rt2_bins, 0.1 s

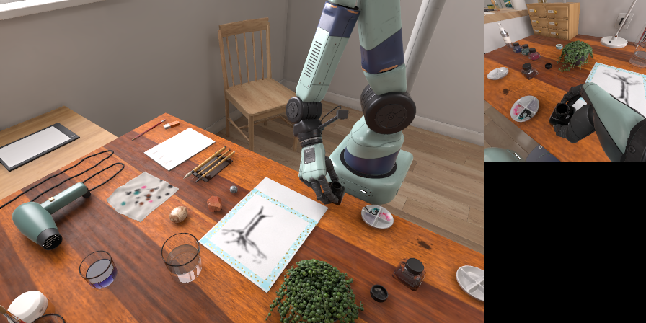R 220 -25 53, -17 56 -81, 98 21 -6, 41, tips 15 18 124, 24 74 125, 6 74 125, -10 41 57, -22 41 52. Camera 776 118 601, -59 -49 -64, -62 79 -3

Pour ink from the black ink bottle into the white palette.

0 139 128 130 123 133 115 186 128 128 128 128 128 128 128 128 128 128 128 128 128 128 128
